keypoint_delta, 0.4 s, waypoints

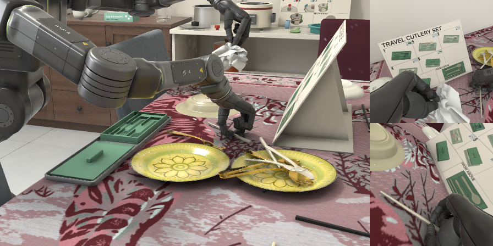R 127 451 1216, 0 100 0, 86 0 51, 0, tips 18 37 106, 19 54 107, 6 44 69, -10 40 61, -21 39 56. L 144 243 1452, -14 90 -41, -94 0 33, 0, tips 15 -41 125, 24 -50 126, 3 -46 125, -10 -43 56, -22 -42 51. Base. Camera 1197, 0 32 95, 100 1 0

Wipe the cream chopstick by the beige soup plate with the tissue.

R500496500496500498504500503t501504498i501496498m500500496r500500498l500501497 L500500500t502481493i497509496m502507496r500500500l501500499 B500500500
